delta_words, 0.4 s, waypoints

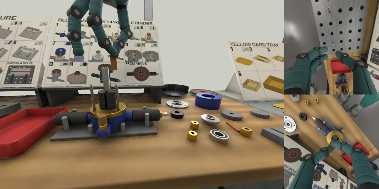R -61 -31 232, 1 100 -1, -61 0 -79, 23, tips 0 -3 143, 12 9 144, -12 64 147. L -479 -46 132, 0 100 0, 7 0 100, 19, tips 0 19 145, 12 -18 146, -12 -18 147. Base. Head -6 16. Camera 149, 0 27 96, 100 0 0

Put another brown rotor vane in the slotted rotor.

R left 6 down 38 near 1 tipaway 0 close 14t500504498i500495498m500500500 L right 1 open 1t500501500i500499500m500500500 B500500500
